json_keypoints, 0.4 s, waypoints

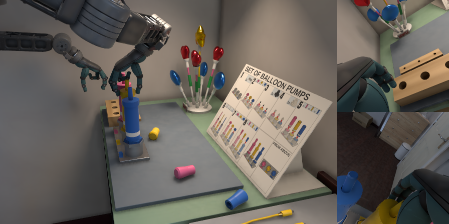R 400 27 973, 0 0 -100, -99 12 0, 49, tips 15 15 124, 23 80 126, 6 79 125, -10 40 66. L 297 354 895, -1 0 -100, -98 -18 1, 61, tips 15 -9 125, 23 -84 126, 6 -85 126, -10 -40 66. Base. Camera 280 -912 1285, 25 89 -38, 96 -27 -1
{"right": {"points": [400.5, 26.9, 1093.5, 434.6, 23.1, 973.4, 366.1, 31.3, 973.5], "thumb": [15.3, 15.1, 124.3], "index": [23.3, 79.5, 125.7], "middle": [6.1, 78.8, 125.5], "ring": [-9.7, 40.0, 65.6]}, "left": {"points": [298.0, 354.2, 1014.7, 257.5, 346.4, 895.0, 336.9, 360.9, 894.4], "thumb": [15.0, -8.7, 124.6], "index": [23.4, -84.5, 125.5], "middle": [6.1, -84.5, 125.7], "ring": [-9.9, -40.1, 65.9]}, "base": [0.0, 0.0, 0.000]}

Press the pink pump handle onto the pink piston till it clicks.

{"right": {"points": [400.5, 26.9, 1093.4, 425.4, 24.0, 973.4, 375.3, 30.5, 973.4], "thumb": [16.2, 32.7, 121.5], "index": [22.9, 69.9, 124.2], "middle": [6.1, 69.8, 123.3], "ring": [-9.7, 40.0, 62.6]}, "left": {"points": [298.0, 354.2, 1014.7, 257.5, 346.4, 895.0, 337.0, 360.9, 894.4], "thumb": [15.3, -8.3, 124.5], "index": [23.4, -84.6, 125.5], "middle": [6.1, -84.4, 125.7], "ring": [-9.9, -40.2, 65.7]}, "base": [0.1, 0.0, 0.000]}
